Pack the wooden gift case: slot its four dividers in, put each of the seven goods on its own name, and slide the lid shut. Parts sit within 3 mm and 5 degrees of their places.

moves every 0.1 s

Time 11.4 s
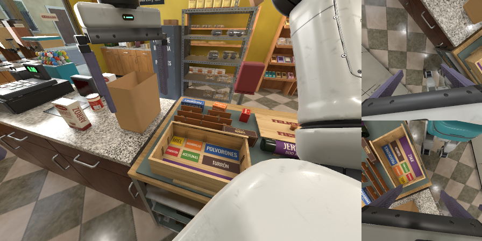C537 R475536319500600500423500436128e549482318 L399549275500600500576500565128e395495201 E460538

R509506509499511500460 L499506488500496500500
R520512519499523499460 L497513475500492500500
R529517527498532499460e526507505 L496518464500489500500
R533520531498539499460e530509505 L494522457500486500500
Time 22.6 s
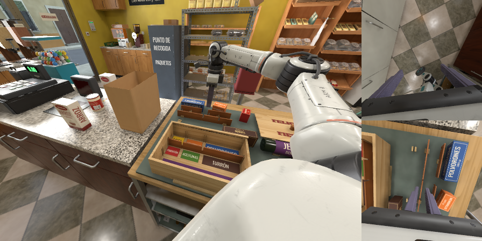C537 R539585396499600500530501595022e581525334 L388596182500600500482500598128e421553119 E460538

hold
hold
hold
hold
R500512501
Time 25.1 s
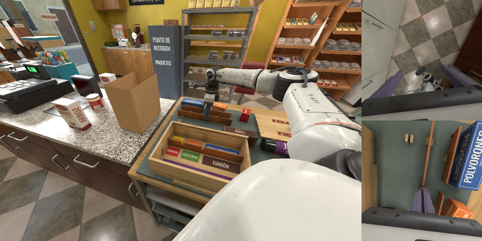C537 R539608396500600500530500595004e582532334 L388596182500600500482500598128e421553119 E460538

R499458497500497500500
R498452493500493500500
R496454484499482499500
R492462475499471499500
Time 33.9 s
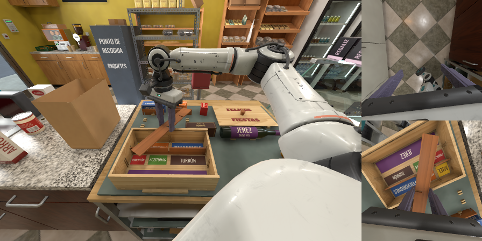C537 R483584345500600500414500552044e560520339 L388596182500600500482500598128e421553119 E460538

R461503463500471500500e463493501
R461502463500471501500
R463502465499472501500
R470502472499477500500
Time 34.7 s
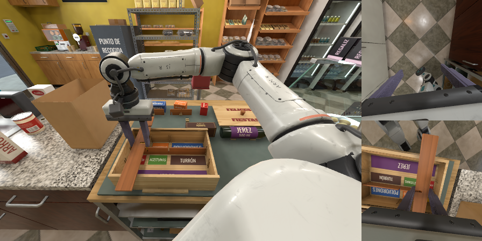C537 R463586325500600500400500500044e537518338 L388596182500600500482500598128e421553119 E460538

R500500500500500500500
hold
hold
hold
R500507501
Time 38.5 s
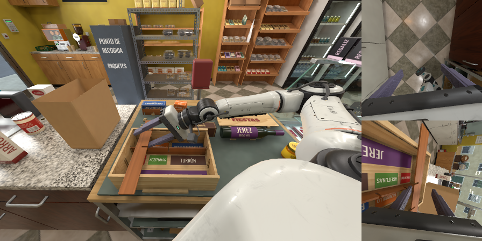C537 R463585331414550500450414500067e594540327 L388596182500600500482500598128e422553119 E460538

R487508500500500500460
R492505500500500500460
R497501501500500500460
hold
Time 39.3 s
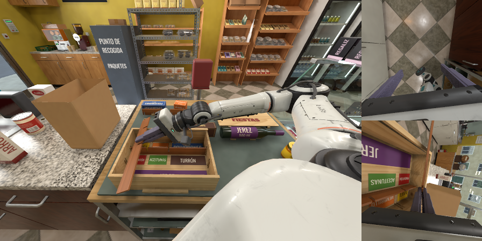C537 R458588331413550500450413500004e590540330 L388596182500600500482500598128e421553119 E460538

hold
hold
R503494498500496496500
R507489495501489490500
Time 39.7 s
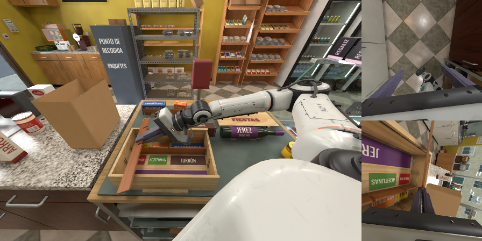C537 R458588331414551499449414500004e590539330 L388596182500600500482500598128e421553119 E460538

R511491490503479484500e487493508
R515497485504472480500
R518499483506468479500
R520499486509468479500
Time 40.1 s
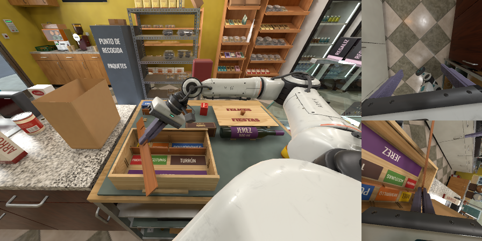C537 R465585325438574473433432470004e581535335 L388596182500600500482500598128e421553119 E460538

R521500489513468479500
R521500491515468480500
R520499493518468483500
R519499495520469485500e466479504
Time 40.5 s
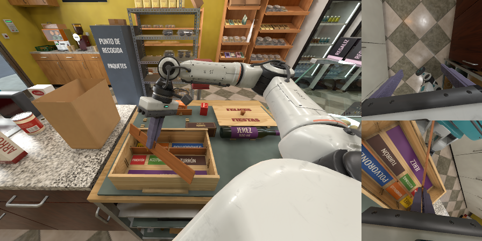C537 R474584321476593471443463427004e565529339 L388597182500600500482500598128e422553119 E460538

R518498496521469488500e471479501
R516497497520471490500e477481499
R512498498516477493500
R508498499512484496500
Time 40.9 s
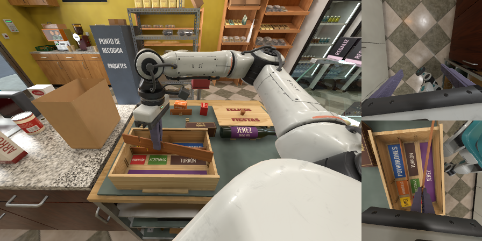C537 R480583320498600492473492404004e555521340 L388596182500600500482500598128e421553119 E460538

R504499499506491499500
hold
hold
hold
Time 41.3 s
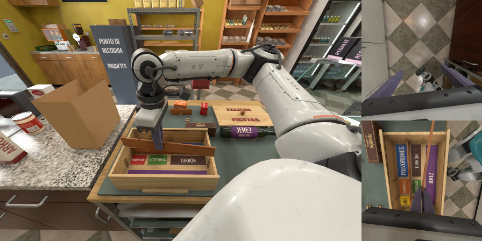C537 R482583320500600500484500401004e554520339 L388596182500600500482500598128e421553119 E460538

hold
hold
hold
R499508500501500501500
R499516500501500502500
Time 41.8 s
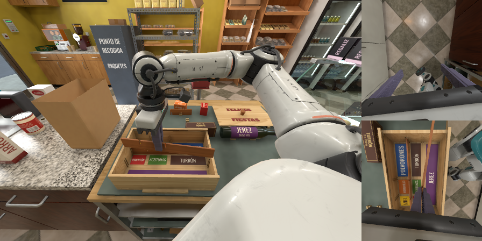C537 R481585320499600501484501401004e554520339 L388596182500600500482500598128e421553119 E460538

R500520500
R500519500
R500514499500496500500
R499507498500491501500
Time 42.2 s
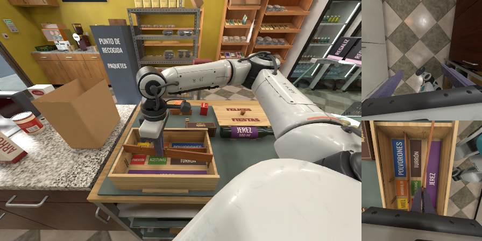C537 R481592320498600501486500401004e555524340 L388596182500600500482500598128e421553119 E460538

R500504498500489500500
R500504498500491500500
R500508499500495500500
R500512499
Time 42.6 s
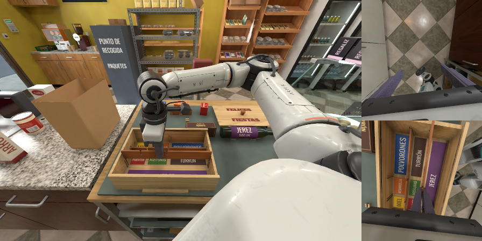C537 R481595319498600500499500400004e555526340 L388596182500600500482500598128e421553119 E460538

R500514500
R500515500e498502500
R500519500
R500523500
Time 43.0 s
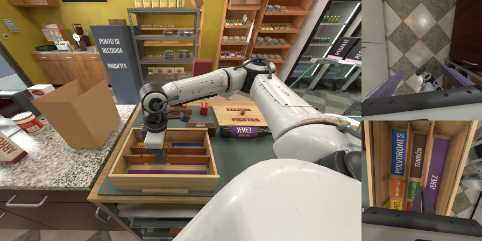C537 R481603319498600500499500400004e554528341 L388596182500600500482500598128e421553119 E460538

R500521500
R500514500500500500512
R500507500
hold
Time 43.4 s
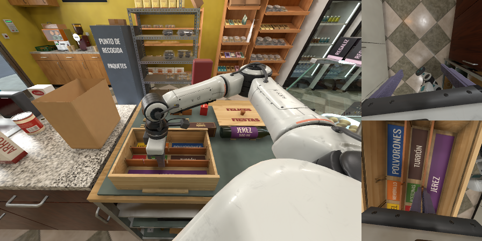C537 R481608319498600500499500400015e554531341 L388596182500600500482500598128e421553119 E460538

R500501500
hold
hold
hold
R500493500
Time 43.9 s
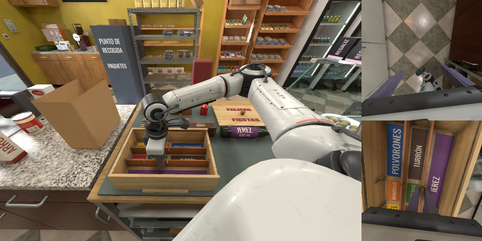C537 R481608319498600500499500400016e554531341 L388596182500600500482500598128e421553119 E460538

R500484500
R500472500
R500463500
R500456500
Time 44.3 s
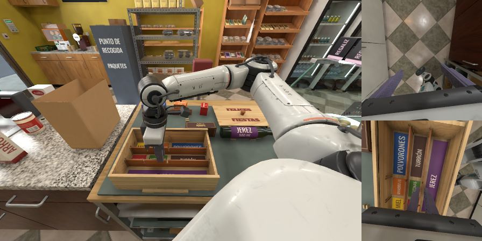C537 R481595319498600500499500400016e555527341 L388596182500600500482500598128e421553119 E460538

R500452500500500500497e501478496
R500451500e500476495
R500453500
R500463500
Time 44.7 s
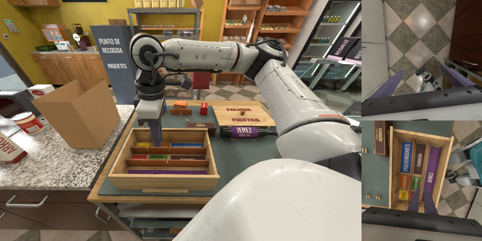C537 R481574319497600500499500400013e555517339 L388596182500600500482500598128e421553119 E460538

R500474500
R500487500
hold
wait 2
R500500500
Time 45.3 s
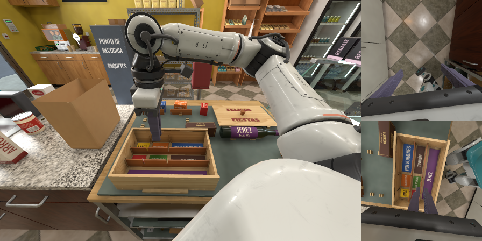C537 R481569319497600500499500400013e554515338 L388596182500600500482500598128e421553119 E460538

B500500503
B500500511
B500500522
L500500499 B500500533
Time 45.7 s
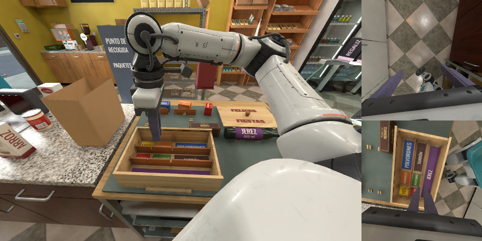C537 R481569319497600500499500400013e556515337 L388596182500600500482500598128e420553120 E460538

B500500544
R499500500 L500500499 B500500553
R499500500500499500500 B500500561
B500500568
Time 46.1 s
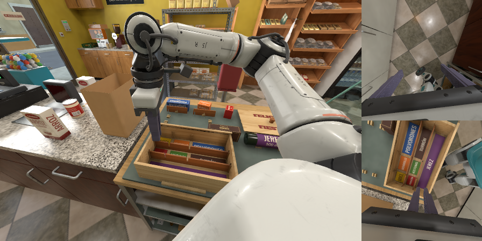C537 R481569319498600500500500400013e557515337 L388596182500600500482500598128e419553121 E460538

L500500499 B500500573
R500500499 B500500576
B500500577
B500500577
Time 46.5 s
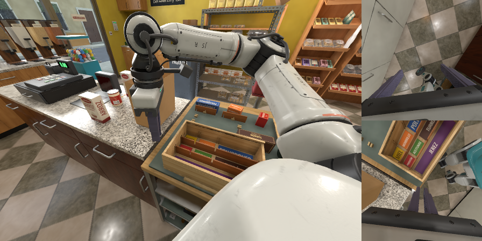C537 R481569319498600500500500400013e558515337 L388596181500600500482500598128e419553122 E460538

B500500575
B500500571
B500500565
B500500558
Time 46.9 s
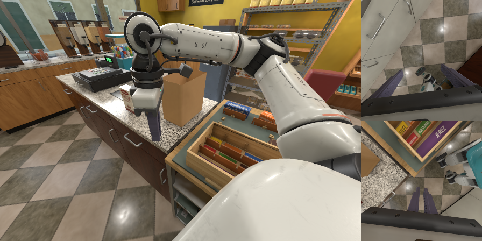C537 R481569319498600500500500400013e554515338 L388596181500600500482500598128e422553119 E460538

B500500549
L500500501 B500500539
B500500529
R501500501 B500500518
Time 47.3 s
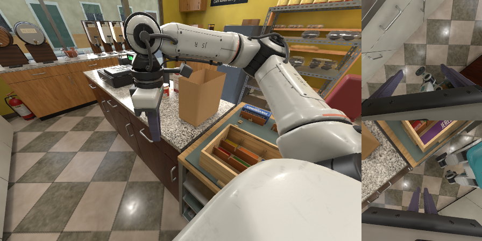C537 R481569319498600500500500400013e555515338 L388596182500600500482500598128e421553120 E460538

R501500501500501500500 L500500501
hold
hold
hold
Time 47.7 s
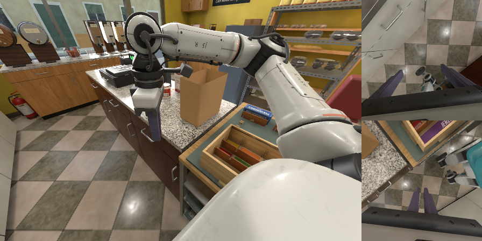C537 R481569319498600500499500400013e554515338 L388596182500600500482500598128e422553119 E460538

R502500501500502500500
R513501506500510499500
R525503512500520499500
R537505518500530499500
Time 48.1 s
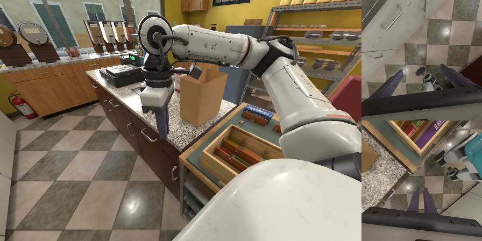C537 R489570322499600501478500402013e560516338 L388596182500600500482500598128e422553119 E460538

R546506522499536498500
R549505524499539498500
R548505524499539498500e545513487
R548506523498539498500e543513484
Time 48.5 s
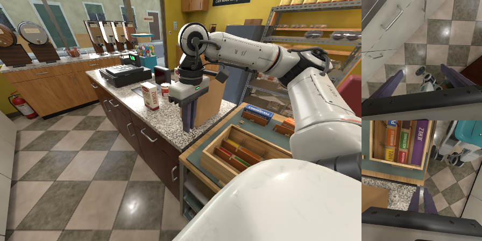C537 R510572333501600499427500431013e580522334 L388596182500600500482500598128e422553119 E460538

R548506523498539498500
R548505523498539498500
R548505523498539498500
R548506523498539499500
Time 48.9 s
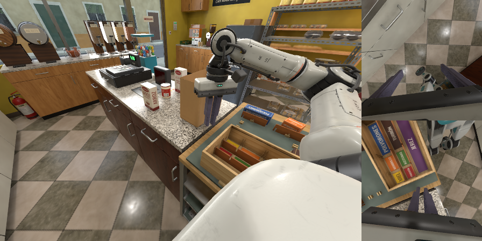C537 R531575343501600495401500485013e597530325 L388596182500600500482500598128e422553119 E460538

R547506523499539499500
R547505523499539499500
R547505523498539500500
R547506524498539500500
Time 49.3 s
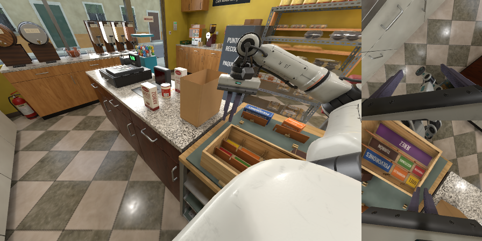C537 R552577353496600492410500543013e608537316 L388596182500600500482500598128e422553119 E460538

R547506524499539500500
R546505524499539501500e510511485
R546505524499539501500e508512488
R546506525499539501500
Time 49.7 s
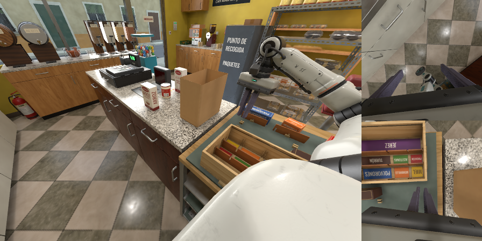C537 R572580364490599493450501587013e613542309 L388596182500600500482500598128e422553119 E460538

R546506525500539501500
R547505525500539501500
R547505526500539501500
R547505527501539501500
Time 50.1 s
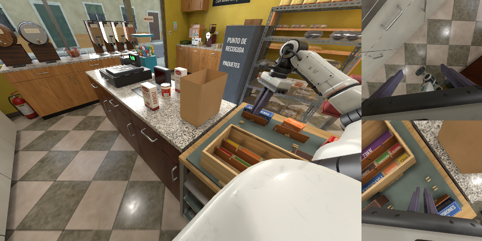C537 R593582375485599500508502600013e615543306 L388596182500600500482500598128e422553119 E460538

R547505527502539501500e499501502
R547505527502539500500e497500504
R545505526502537500500e496496507
R536503521501530500500e495493508
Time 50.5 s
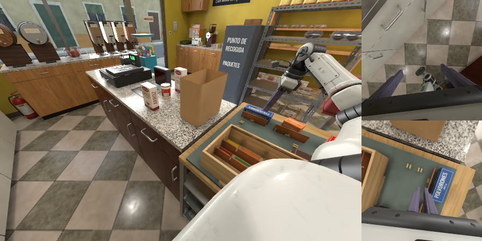C537 R613585385485599509561502579013e614542308 L388596182500600500482500598128e421553119 E460538

R526502516501521500500e495494507
R513501510502511499500e497499505
Re500502501
R500499501
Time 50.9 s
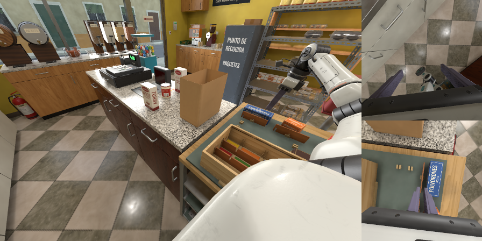C537 R618585388487598512572501570013e612541310 L388596182500600500482500598128e422553119 E460538

hold
hold
hold
hold
R496510502500499500500
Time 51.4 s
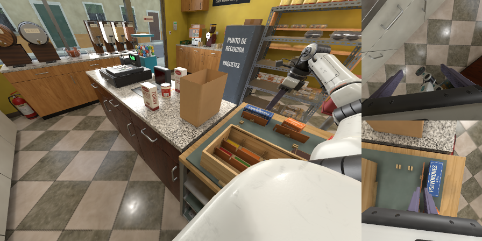C537 R618585388488598513572500570013e613541309 L388596182500600500482500598128e422553119 E460538

R493521504
R496530504500499500500
R499534502
R500533500
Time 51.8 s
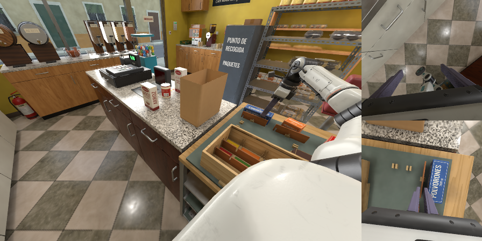C537 R616599389488599512570500571013e614543308 L388596182500600500482500598128e421553119 E460538

R500528499
R499521500
R500515500
R500507500
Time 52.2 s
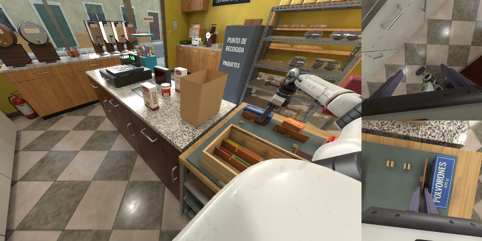C537 R616608389487598512571500571013e614543307 L388596182500600500482500598128e422553119 E460538

R500502500
R500500500
R500500500500500500487
hold
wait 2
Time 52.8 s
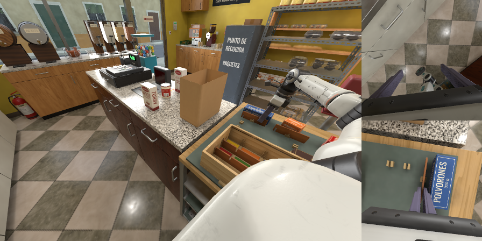C537 R616608389487598512571500571005e614543307 L388596182500600500482500598128e422553119 E460538

hold
hold
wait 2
R500487500
R500473500
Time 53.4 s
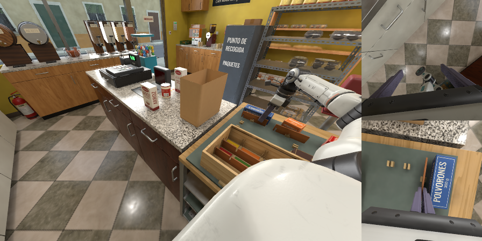C537 R616606389487598513571500571004e614543307 L388596182500600500482500598128e421553119 E460538

R497461498500498500500
R494455495500495500500
R486456487500488500500e499502501
R478463479499481500500
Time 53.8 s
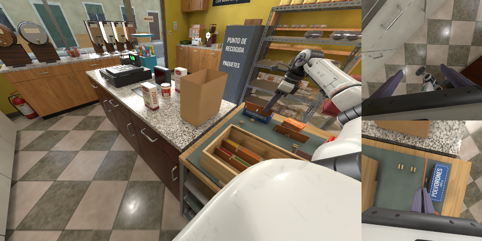C537 R614590388486598512566500575004e614543307 L388596182500600500482500598128e422553119 E460538

R471475471499474500500
R466486465499469500500
R463495463499467501500e511500481
R462500462499466501500e512493479
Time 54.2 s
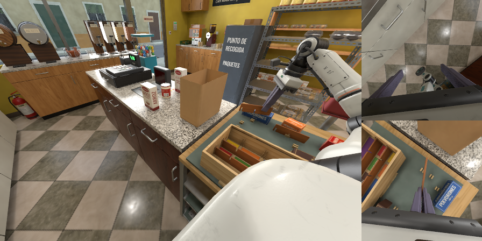C537 R601580375484598507532499595004e618544301 L388596182500600500482500598128e421553119 E460538

R462501461499466501500e510491482
R462501461499466501500e508489485
R462501462499466501500e507485487
R462501462499466501500e505482489 Le500500500
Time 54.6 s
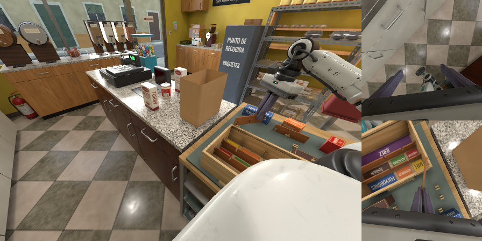C537 R583580357484599497475499597004e621540294 L388596182500600500482500598128e421553119 E460538

R463501462498467501500e502481493
R465501464498468501500e501483496
R472501471499474501500e500490499
R480501479499482501500e500496500
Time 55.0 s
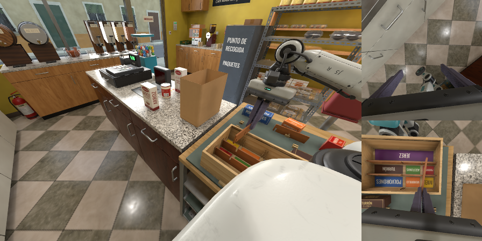C537 R571580343487599489438500579004e622533292 L388596182500600500482500598128e422553119 E460538

R489501489499490501500
hold
hold
hold
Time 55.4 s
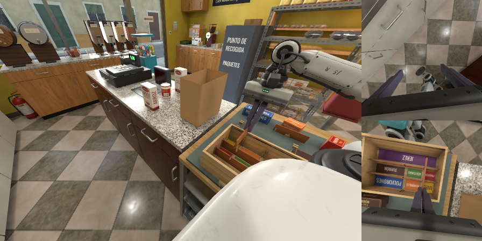C537 R567580339488598487429500570004e622532292 L388596182500600500482500598128e422553119 E460538

hold
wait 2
R500511500
R500521500
R501526501
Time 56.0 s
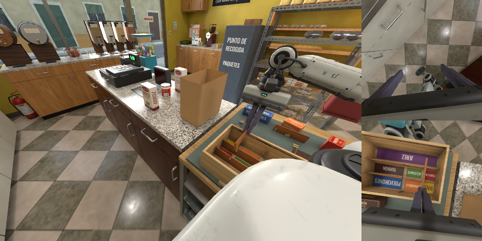C537 R567585339488598487429501571004e622532291 L388596182500600500482500598128e422553119 E460538

R501526501
R501522501
R500518501
R500517500
